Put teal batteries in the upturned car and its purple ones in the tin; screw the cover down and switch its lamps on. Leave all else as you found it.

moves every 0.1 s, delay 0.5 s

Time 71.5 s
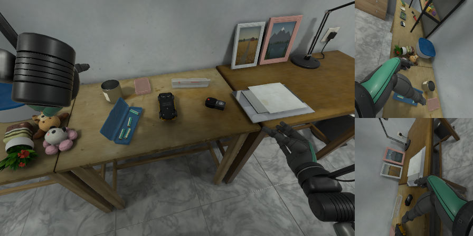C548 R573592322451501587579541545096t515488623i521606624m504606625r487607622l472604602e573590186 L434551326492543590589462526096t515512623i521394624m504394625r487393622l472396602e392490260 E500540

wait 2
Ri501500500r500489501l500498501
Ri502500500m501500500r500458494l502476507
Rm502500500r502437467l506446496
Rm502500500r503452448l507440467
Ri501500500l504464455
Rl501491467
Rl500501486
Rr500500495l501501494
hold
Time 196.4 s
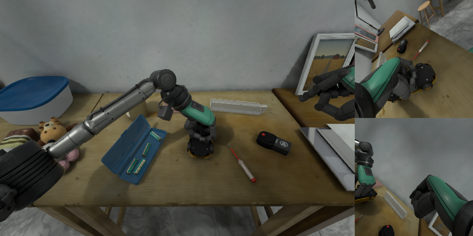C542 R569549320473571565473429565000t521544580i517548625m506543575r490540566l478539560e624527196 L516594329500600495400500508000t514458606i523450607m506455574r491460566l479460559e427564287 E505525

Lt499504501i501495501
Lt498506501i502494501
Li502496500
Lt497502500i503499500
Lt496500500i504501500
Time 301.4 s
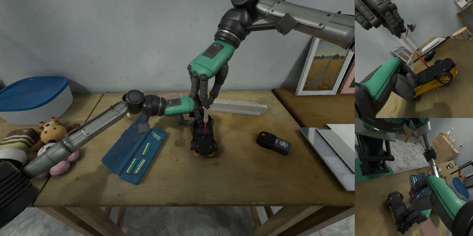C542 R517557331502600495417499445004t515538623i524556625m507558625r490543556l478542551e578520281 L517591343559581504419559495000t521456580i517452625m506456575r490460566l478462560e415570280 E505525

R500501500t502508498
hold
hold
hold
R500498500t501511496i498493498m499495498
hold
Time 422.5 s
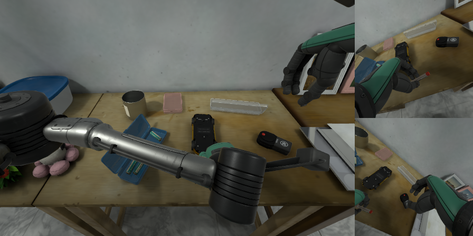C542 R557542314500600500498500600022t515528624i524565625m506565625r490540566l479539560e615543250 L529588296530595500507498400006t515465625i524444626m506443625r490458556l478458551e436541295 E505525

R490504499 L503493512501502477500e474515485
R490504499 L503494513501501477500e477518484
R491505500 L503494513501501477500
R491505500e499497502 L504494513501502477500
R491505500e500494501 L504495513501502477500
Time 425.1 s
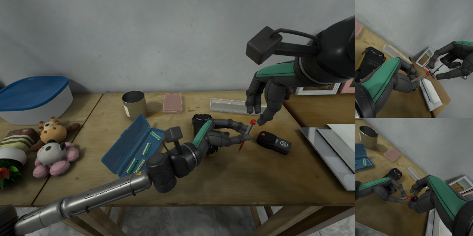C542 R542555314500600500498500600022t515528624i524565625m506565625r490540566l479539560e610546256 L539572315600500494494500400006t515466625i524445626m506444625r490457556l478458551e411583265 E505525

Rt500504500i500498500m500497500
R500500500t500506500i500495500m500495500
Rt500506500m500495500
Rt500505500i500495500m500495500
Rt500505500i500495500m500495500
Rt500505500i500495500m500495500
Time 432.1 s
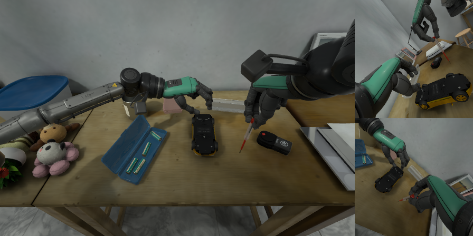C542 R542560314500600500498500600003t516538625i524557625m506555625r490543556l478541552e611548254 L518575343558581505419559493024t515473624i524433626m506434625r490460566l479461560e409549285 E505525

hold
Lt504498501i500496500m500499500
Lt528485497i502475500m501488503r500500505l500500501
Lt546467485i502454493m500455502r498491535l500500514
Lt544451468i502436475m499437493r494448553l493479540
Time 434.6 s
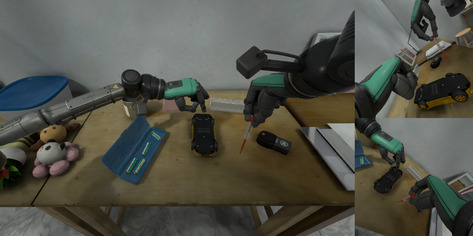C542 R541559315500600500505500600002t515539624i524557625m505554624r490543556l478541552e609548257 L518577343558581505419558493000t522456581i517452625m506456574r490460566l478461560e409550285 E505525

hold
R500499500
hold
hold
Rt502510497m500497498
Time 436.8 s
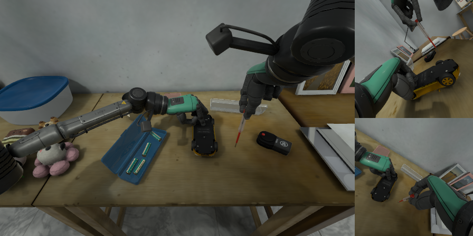C542 R537555318500600500524500597003t516538624i524557626m506554625r490543556l478541552e604543264 L519590343558581504419558494000t521456580i517452624m506456574r490460566l478461560e412557285 E505525

R477498515500527500500t501510497m500498499e466452519
R478498515500527500500i498491497m500497499e462455516
R477498515500527500500t502510497e459461513
R478498514500525500500e458467510
R485498509501516500500e472479505
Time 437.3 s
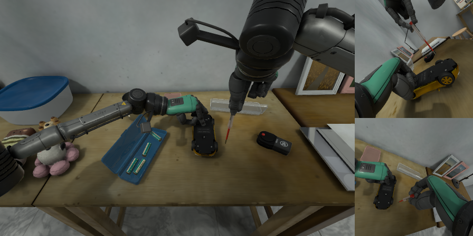C542 R530555322500600499549501587003t516538624i524557626m506554625r490543556l478541552e596536272 L519591343559580504420559495000t521456580i517452625m506456574r490460566l478461560e412557284 E505525

hold
hold
hold
hold
R498503499501495500500e502495498 Li500501499
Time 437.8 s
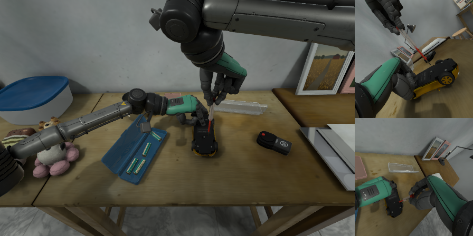C542 R519554329500600499583500556002t516538624i524557626m506554625r490543556l478541552e577515280 L519591343559580504420559495000t521456580i517452625m506456574r490460566l478461560e412557284 E505525

R498506499502490499500e505489495
R498507498503487499500e508487493
R498506499503488499500e508487493 Li500499500
R498504499501492500500e505491495
hold
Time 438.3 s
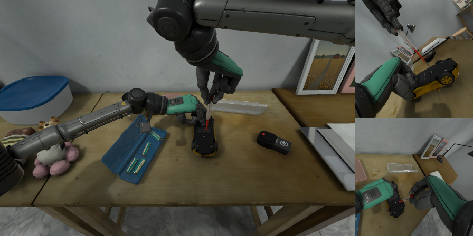C542 R518554330500600500583500555002t516538624i524557626m506554625r490543556l478541552e574512280 L519590343559580504420559495000t521456580i517452625m506456574r490460566l478461560e412557284 E505525

hold
hold
hold
Li500498500
R501500501e498494498
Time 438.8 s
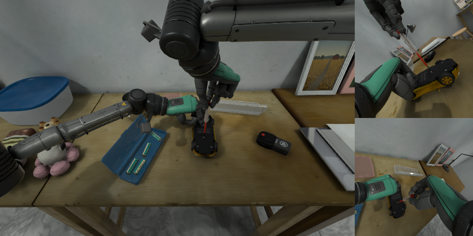C542 R517558329501600504572497569002t516538624i524557626m506554625r490543556l478541552e577508277 L519591343559580504420559495000t521456580i517453624m506456574r490460566l478461560e412558285 E505525

Re499492497
R501500501e499492497
Re498494498 Li499498500
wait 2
Li499497500
hold
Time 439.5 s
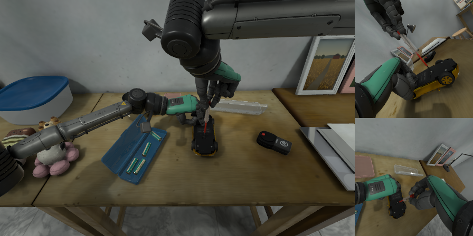C542 R518558329501600503573497569002t516538624i524557626m506554625r490543556l478541552e577505276 L519591343559580504420559495000t521456580i517452624m506456574r490460566l478461560e412557285 E505525

R500500500 Li499496501
hold
R500500501m500499500 Li499496501
hold
Li499496501
R500501500
hold
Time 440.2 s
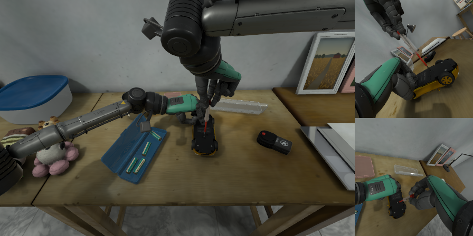C542 R518557329501600503572497569002t516538624i524557626m506554625r490543556l478541552e577503276 L519590343559581504420559495000t521456580i517452625m506456574r490460566l478461560e412557284 E505525

R500501500
R500501500 Li499496501
hold
hold
R500500500 L501502500
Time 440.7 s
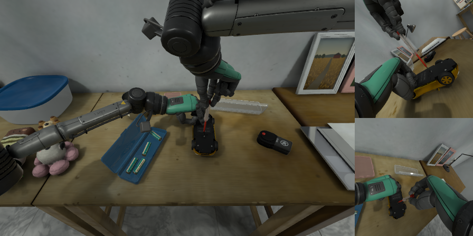C542 R518557330501600503572497569002t516539624i524557626m506555625r490543556l478541552e577503276 L519590343559581504420559495000t521456580i517451625m506456574r490460566l478461560e412557284 E505525

R500498500
R500498500500500498500
R499499500500500497500 Li499497500
hold
R499501500
Rm500498499 Li499496501
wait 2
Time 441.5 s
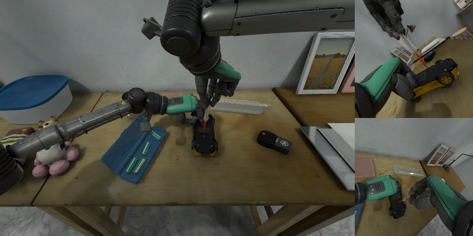C542 R517557329501600503572497569002t516539624i524557626m506554625r490543556l478541552e577503276 L519590343559581504420559495000t521456580i517450625m506456574r490460566l478461560e412557284 E505525

hold
R501499500
Li499497500
hold
hold
Li499496501
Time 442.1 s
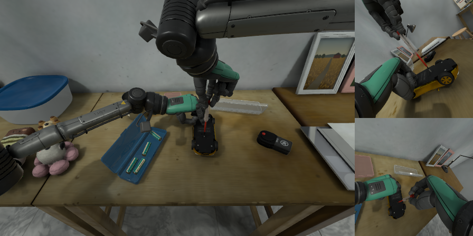C542 R517557329503600503572495569002t516538624i524557626m506554625r490543556l478541552e575503276 L519590343559581504420559495000t521456580i517450625m506456574r490460566l478461560e412557284 E505525

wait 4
R500501500 Li499497500
R500502500
hold
Li499496501
hold
hold
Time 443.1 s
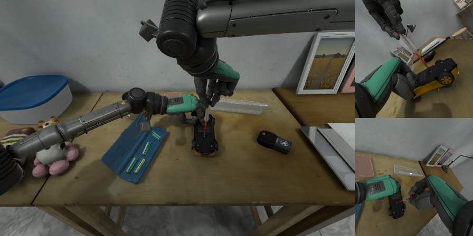C542 R517557329503600503572495569002t516538624i524557626m506554625r490543556l478541552e576503276 L519590343559581504420559495000t521456580i517450625m506456574r490460566l478461560e412557284 E505525

R498501505496500498500
R497501509493501497500
R497501508494504497500e484498504 Li499497500
R498501503498507498500e486496502
hold
R501501498501503501500
R505501491507501504500e514491492 Li499496501
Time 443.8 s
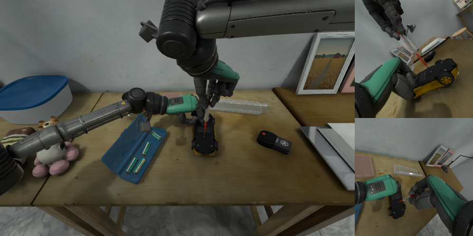C542 R517557330504600502572496569002t516538624i524557626m506554625r490543556l478541552e575503277 L519590343559581504420559495000t521456580i517450625m506456574r490460566l478461560e412557285 E505525

R509501484512499506500e526489487
R508501485510492505500e527492487
R504501493505486502500 Li500497500
R501501499501489500500 Li500498500
R499501502499495499500
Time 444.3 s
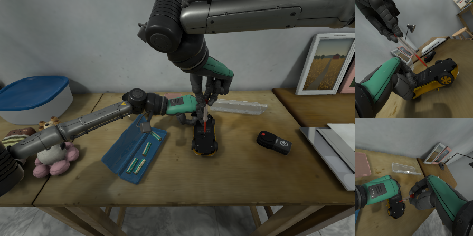C542 R516558332507600497577497564002t516538624i524557626m506554625r490543556l478541552e570503278 L519591343559580504420559495000t521456580i517450625m506456574r490460566l478461560e412557285 E505525

R496501510493499496500
R492501517487500494500
R493501514489504495500
R497501505496507498500 Li499496501
R502501496503506501500
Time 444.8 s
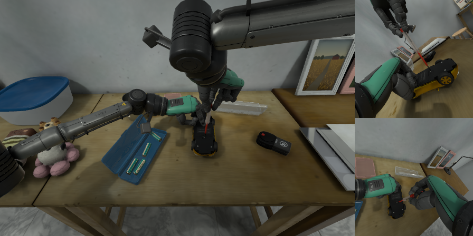C542 R518558327500600510568493573002t516538624i524557626m506554625r490543556l478541552e580500273 L519591343559581504420559495000t521456580i517450625m506456574r490460566l478461560e412558285 E505525

R505501492506503503500 Li499497500
R504501493505501503500
hold
hold
hold
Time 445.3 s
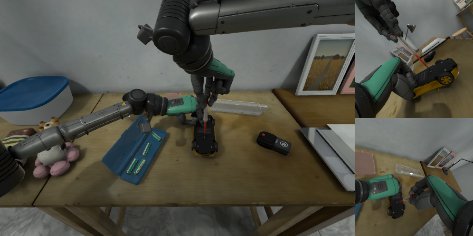C542 R516558332506600497571498571002t516538624i524557626m506554625r490543556l478541552e572501276 L519591343559580504420559495000t521456580i517450625m506456574r490460566l478461560e413558284 E505525

R498501505496500498500 Li499498500
R496501509493501497500
R496501508495504497500
R498501503498507498500
hold
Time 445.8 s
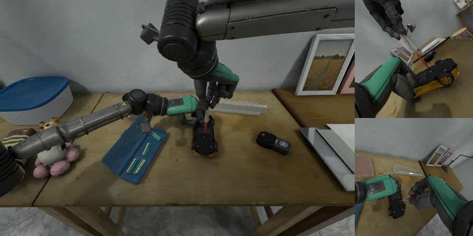C542 R517558330503600503573496569002t516538624i524557626m506554625r490543556l478541552e575501275 L519591343559581504420559495000t521456580i517450625m506456574r490460566l478461560e412558285 E505525

R501501499501503500500e498497499 Li499497500
R505501491507501503500
R508501484512499506500
R507501485510492506500
R504501493504486502500 Li499497500
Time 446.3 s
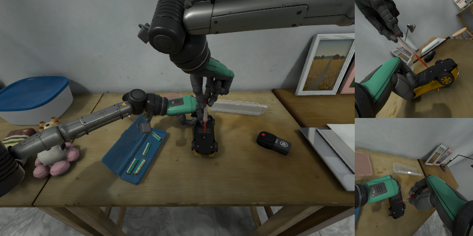C542 R516558332507600497576497565002t516538624i524557626m506554625r490543556l478541552e570502277 L519591343559580504420559495000t521456580i517450625m506456574r490460566l478461560e413558285 E505525

R501501499501489500500
R499501502499495499500
R495501510493499497500 Li499496500
R492501517487501494500
R493501515489508495500e469501511
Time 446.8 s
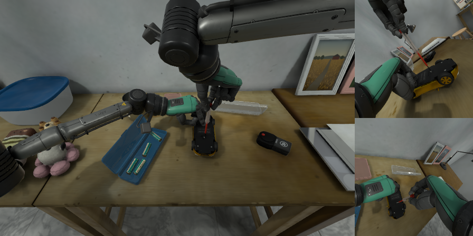C542 R518558328501600509575493566002t516538624i524557626m506554625r490543556l478541552e577500274 L519591343559581504420559495000t521456580i517450625m506456574r490460566l478461560e412558285 E505525

R496501506495514497500t501509497e475499507
R499501501500512499500
R501501498502506500500
R505501491507502503500
R509501484512499506500
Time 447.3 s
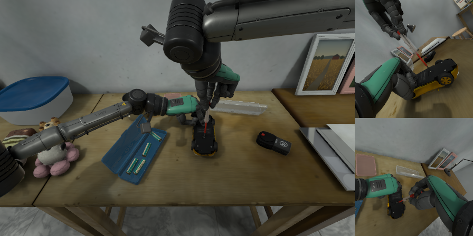C542 R517558331504600501568496574002t516538624i524557626m506554625r490543556l478541552e575501275 L519591343559581504420559495000t521456580i517450625m506456574r490460566l478461560e412558285 E505525

R508501485510492505500
R504501493505486502500
R500501499501489500500
R499501502499495499500
R496501510493499497500
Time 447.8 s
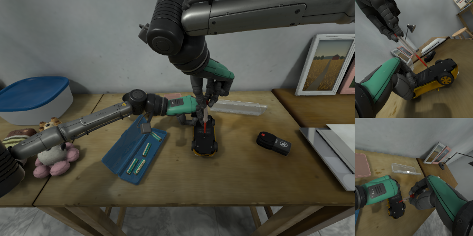C542 R517558331505600500577496563002t515538624i524557626m506554625r490543556l478541552e571501276 L519591343559580504420559495000t521456580i517450625m506456574r490460566l478461560e413558285 E505525

R492501517487502494500
R493501514489508495500
R496501506495514497500e476500507
R499501501500512499500 Li499496500
R501501499502506500500
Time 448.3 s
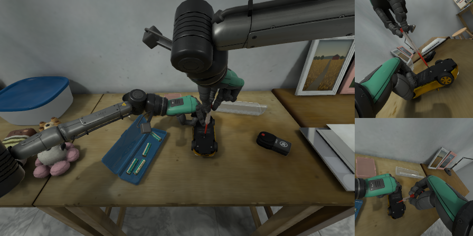C542 R518558328501600509567493573002t515538624i524557626m506554625r490543556l478541552e580500273 L519591343559581504420559495000t521456580i517450625m506456574r490460566l478461560e413558285 E505525

R505501491507501503500
R509501484512499506500
R507501485510493505500
R504501493505487502500
R500501499501489500500
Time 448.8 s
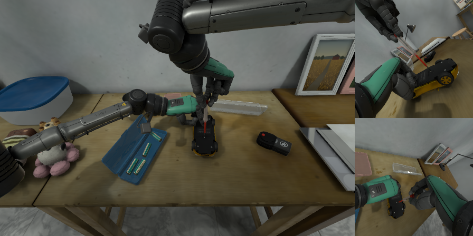C542 R516558332507600497576497565002t515538624i524557626m506554625r490543556l478541552e569501277 L519591343559581504420559495000t521456580i517450625m506456574r490460566l478461560e413558285 E505525

R499501502499495499500
R496501509492499497500
R493501517487501494500
R493501514489504495500e473500509
R496501506496507498500
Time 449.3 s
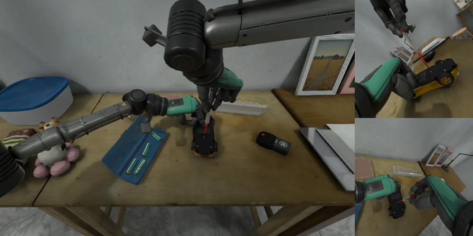C542 R518558328501600510571493570002t515538624i524557626m506554625r490543556l478541552e578500273 L519591343559581504420559495000t521456580i517450625m506456574r490460566l478461560e412558285 E505525

R502500496503506501500
R505500491506503503500
R505500493505501503500
Rt501507498i499494498m500499500 Li499497500
hold
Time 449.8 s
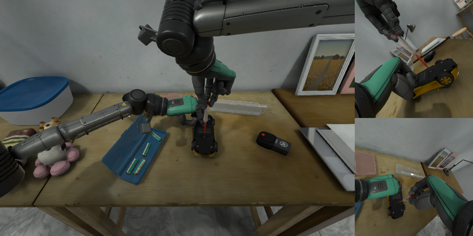C542 R516558332506600497569498573002t515538624i524557626m506554625r490543556l478541552e572500276 L519591343559581504420559495000t521456580i517449625m506456574r490460566l478461560e412558285 E505525

Rm500499499
hold
hold
hold
R500501500
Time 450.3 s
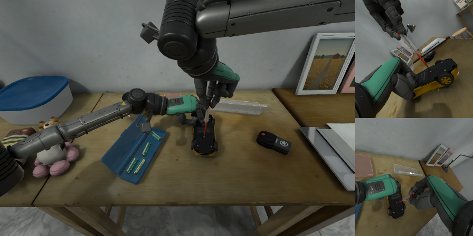C542 R517558329503600503573496569002t515538624i524557626m506554625r490543556l478541552e574499275 L519591343559581504420559495000t521456580i517450625m506456574r490460566l478461560e412557285 E505525

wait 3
R498501505497500498500t501509497i498493497m500498499
R496501509494499497500t502510497i498492497m500497499
R496501508495496497500
R498501503497493499500
R500501500499494500500 Li500498500
R502501498501497501500
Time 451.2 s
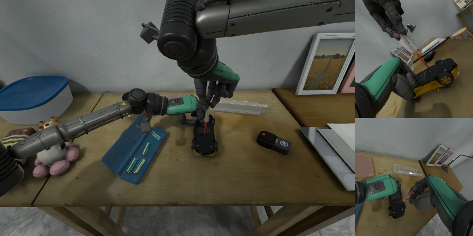C542 R517558329503600503573496569002t515538624i525557626m506555625r490543556l478541552e574499275 L519591343559581504420559495000t521456580i517450625m506456574r490460566l478461560e412557285 E505525

R505501491507499503500
R508501484513501506500
R507501486511508506500e513496493 Li499497500
R503501493504514503500e496497500
R499501500500512501500
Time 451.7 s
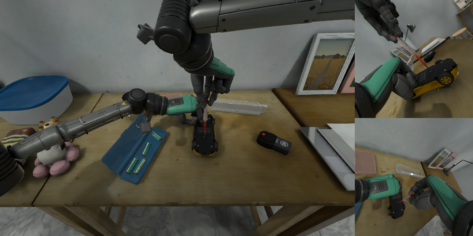C542 R516558332506600496568498573002t516539624i525557626m506554625r490543556l478541552e572500276 L519591343559581504420559495000t521456580i517450625m506456574r490460566l478461560e412557285 E505525

R498501502498505500500
R496501510493501497500
R494501517488500494500
R494501514490496495500
R497501505495493498500
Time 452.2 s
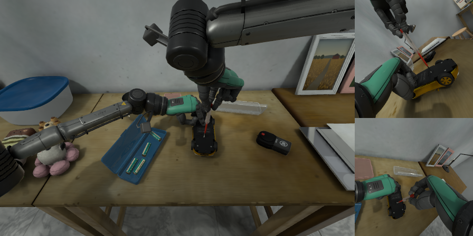C542 R518558328501600510574493567002t516539624i525557626m506554625r490543556l478541552e577499273 L519591343559581504420559496000t521456580i517450625m506456574r490460566l478461560e412558285 E505525

R502501496502494501500
R505501492506497503500
R504501493506499503500
hold
hold
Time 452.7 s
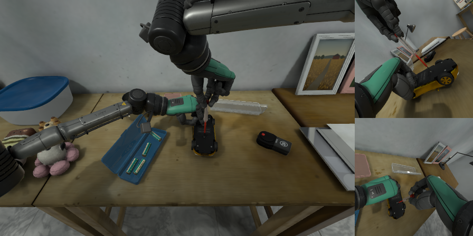C542 R517558332506600497576497565002t515539624i525557626m506554625r490543556l478541552e570500276 L519591343559580504420559495000t521456580i517450625m506456574r490460566l478461560e413557284 E505525

hold
Ri497491497
R499501503498500499500
R497501507495500498500
R496501508494498497500
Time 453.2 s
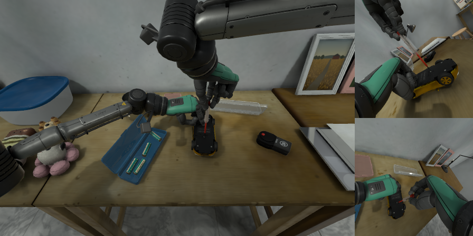C542 R517558330504600503573495569002t515539624i525557626m506554625r490543556l478541552e574500275 L519591343559581504420559495000t521456580i517450625m506456574r490460566l478461560e412558285 E505525

R498501505496494498500
R500501501498493500500e502497498
hold
R503501495504498502500
R507501486511499505500
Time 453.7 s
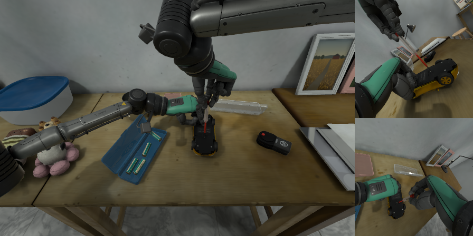C542 R517558331505600499572497569002t515538624i524557626m506554625r490543556l478541552e572500276 L519591343559581504420559495000t521456580i517450625m506456574r490460566l478461560e412558285 E505525

R508501484512504506500m500499500
R506501489507512504500
R501501497502514502500
hold
R498501506496502498500
